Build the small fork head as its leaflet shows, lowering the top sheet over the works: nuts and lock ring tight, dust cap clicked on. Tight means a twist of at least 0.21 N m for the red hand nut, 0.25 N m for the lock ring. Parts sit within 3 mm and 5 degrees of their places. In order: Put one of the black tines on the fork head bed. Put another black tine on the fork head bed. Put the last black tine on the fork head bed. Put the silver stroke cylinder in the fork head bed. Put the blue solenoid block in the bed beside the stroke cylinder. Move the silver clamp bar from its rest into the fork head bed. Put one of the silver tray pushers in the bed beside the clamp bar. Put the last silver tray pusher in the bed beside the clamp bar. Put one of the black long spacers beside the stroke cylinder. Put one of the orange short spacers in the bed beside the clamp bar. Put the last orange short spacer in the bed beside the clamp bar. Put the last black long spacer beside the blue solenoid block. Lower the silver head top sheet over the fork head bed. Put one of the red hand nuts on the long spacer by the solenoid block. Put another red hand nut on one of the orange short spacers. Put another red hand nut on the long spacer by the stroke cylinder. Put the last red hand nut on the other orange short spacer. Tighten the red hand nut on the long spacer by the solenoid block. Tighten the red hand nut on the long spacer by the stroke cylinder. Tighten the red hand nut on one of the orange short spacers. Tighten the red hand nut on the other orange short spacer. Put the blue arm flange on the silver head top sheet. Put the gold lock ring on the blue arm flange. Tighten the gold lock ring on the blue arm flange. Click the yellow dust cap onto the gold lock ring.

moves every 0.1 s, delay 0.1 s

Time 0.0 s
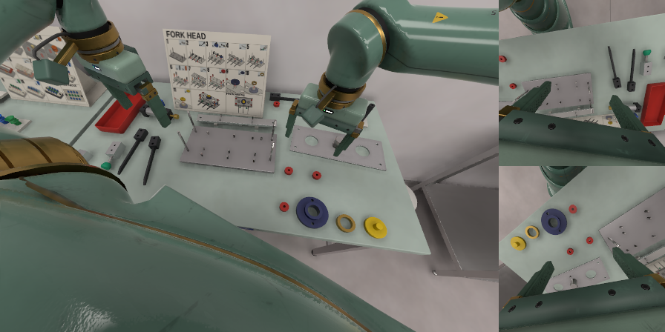C560 R539581312500600500413500549110e593516266 L442566322501600500413501549110e379539300 E529559

hold
R500500499
R498500499500501501500
R496499498499503503500 L500499499
R494499496498504504500e500498498 L500499499
R491499494498506506500e501496498
R488498493497508508500e503497497
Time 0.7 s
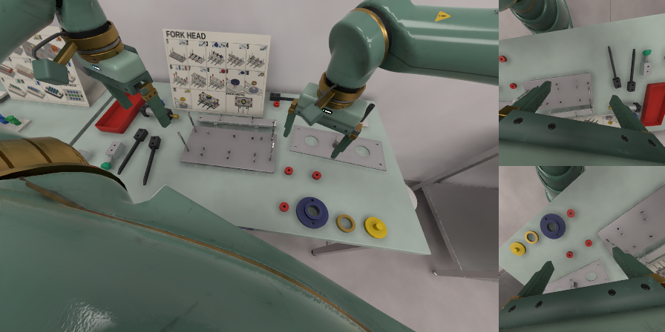C560 R536581311494600498416497554110e594516266 L442566322501600500413501549110e379539300 E529559

R485496492496510510500e503498497
R483494491495513512500e504499497
R480493490493515513500e505499496
R478490490492517514500e506498495
R475488490490519516500e507498494
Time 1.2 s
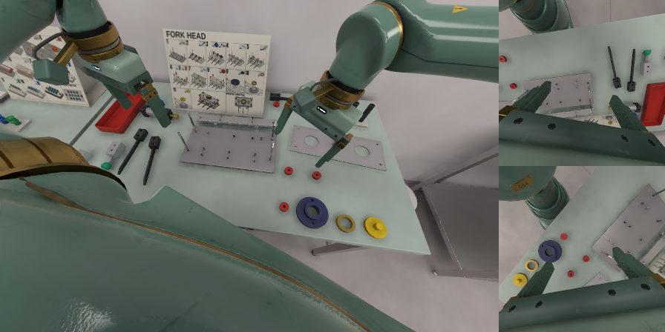C560 R527577306472596492434487574110e596515264 L442566322501600500413501549110e379539300 E529559

R473484490488522518500e506498495
R473480491486524518500e507498494
R472476494483527519500e509497492
R472472496480529521500e508498493
R474468500478531522500e510497491
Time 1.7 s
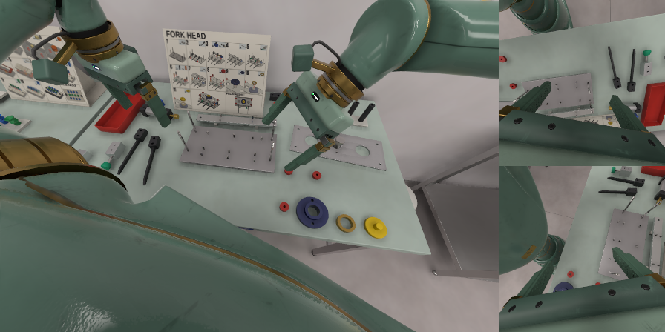C560 R512566303437577489479496598110e599513261 L442566322501600500413501549110e379539300 E529559

R477464505475532522500e510498491
R480461510471534523500e508497492
R485460516468535523500e509497491
R491460521466536524500e510500491
R498461526463537525500e510501491
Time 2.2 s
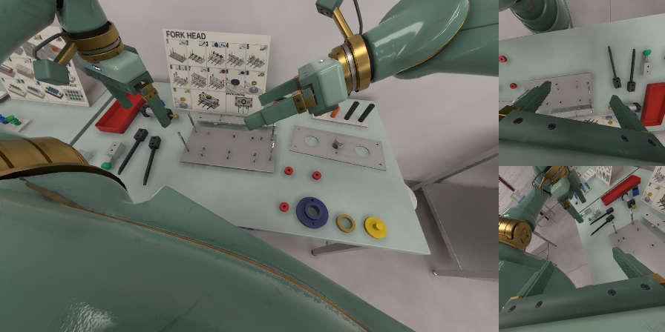C560 R502547309410544507530550581110e603511256 L442566322501600500413501549110e379539300 E529559

R505464531459538526500e510497489
R513469534457538527500e509496489
R521477535456537528500e510499489
R529485536455537528500
R535494534454537529500
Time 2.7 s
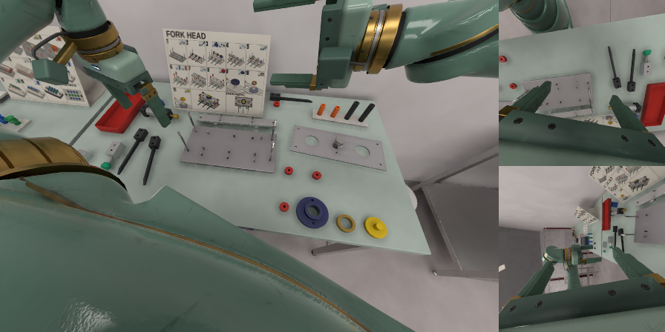C560 R511532327414519547520598495110e607509251 L442566322501600500413501549110e379539300 E529559

R539503530454537529500
R542513524453537529500
R544521516453537529500
R546528508453538529500e508497488
R547533499455538527500e509498487
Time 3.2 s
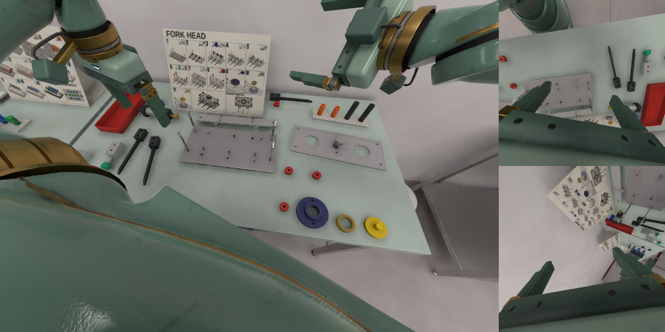C560 R533540338444534575446553435110e612508245 L442566322501600500413501549110e379539300 E529559

R548536490457538524500e509498486
R550536482459538520500e510500485
R555535475462538516500e511500482
R559532468465536511500e512502480
R560526464469531506500e513504478
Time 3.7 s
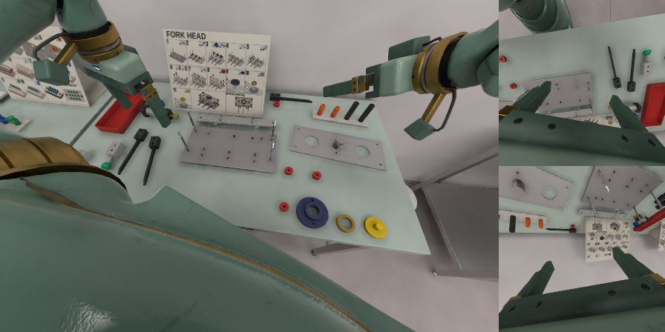C560 R560558328476572565403489476110e618508236 L442566322501600500413501549110e379539300 E529559

R560519461472526502500e513507478
R557513461476521499500e512507478
R554510460479518498500e511507477
R550507460481514497500e510508478
R545504461482511497500e509510480
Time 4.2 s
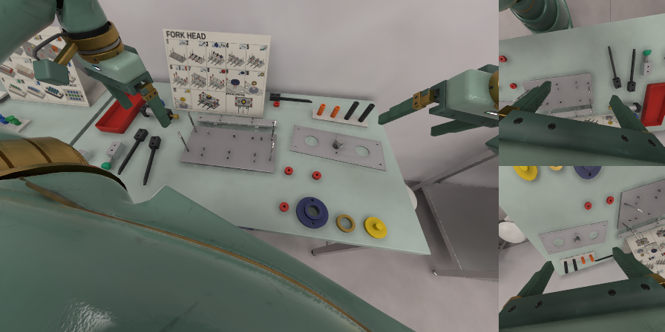C560 R589566307494593536403487519110e624513223 L442566322501600500413501549110e379539300 E529559

R540503462484508497500e508508479
R536502463486507498500e506507481
R532500466487505498500e505506483
R527500469488504499500e504506486
R523499472490503499500e503505487
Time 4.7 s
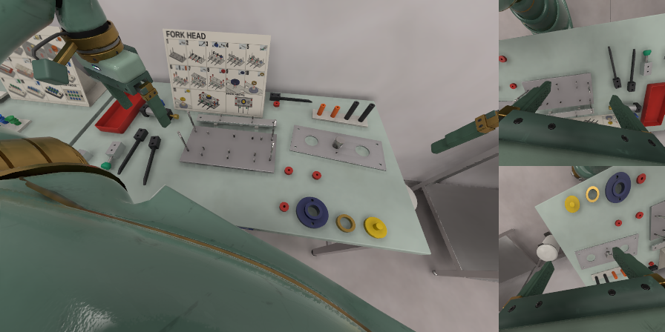C560 R607566288499599513406495533110e628517213 L442566322501600500413501549110e379539300 E529559

R520499476492502499500e503506488
R517499479493501499500
R513499483494501500500
R510499487496501500500
R506499492497501500500
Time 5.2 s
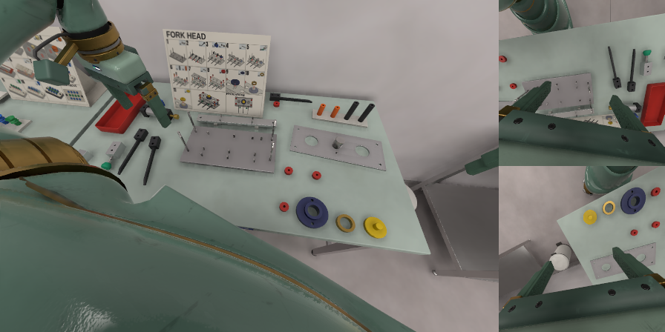C560 R614566278500600502407499536110e629519208 L442566322501600500413501549110e379539300 E529559

R503500496
R501500498
hold
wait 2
E488496
E462486
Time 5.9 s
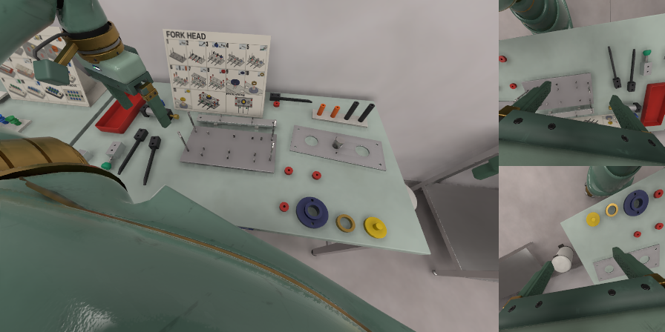C560 R615566277500600500407500536110e629519207 L442566322501600500413501549110e379539300 E529559

E430475
E407467
E403465
E422472
hold
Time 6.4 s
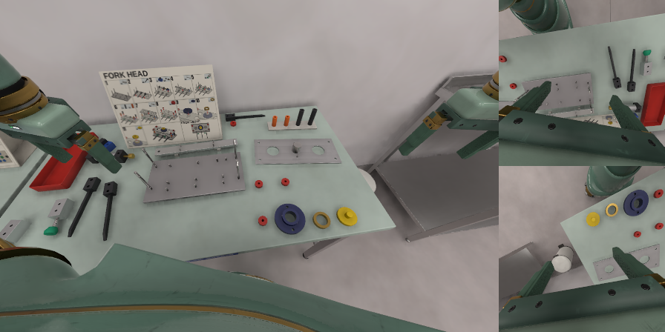C552 R590569315500600500400500498110e629521255 L412569292501600501401501513110e362542247 E507551

hold
hold
hold
hold
hold
hold
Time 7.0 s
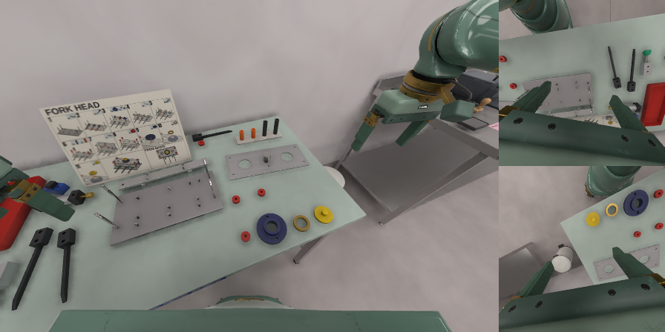C549 R579570324500600500401500487110e625522269 L406570281501600501400501501110e361543231 E500549

L490508501501498500460
L479517503503496500460e502519481
L468525504504495500460e504524472
L461529505505494501478e507527470
L458531505505493501500e509529470
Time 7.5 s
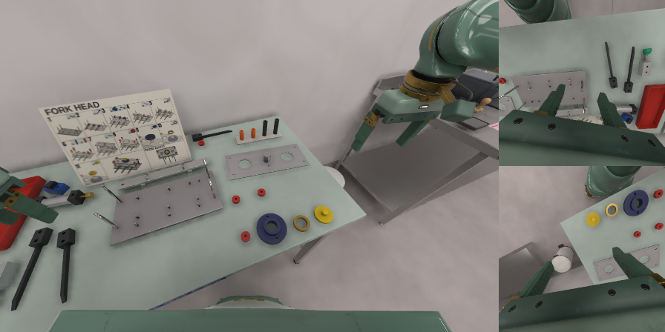C549 R579570324500600500401500487110e625522269 L394580283501600506400501494048e363553221 E500549

L459531505505493502500e510530474
L458532505506493502500e514534481
L458532506506493502500e516539486
L458532505506493502500e519541492
L459532505505493502500e520540498
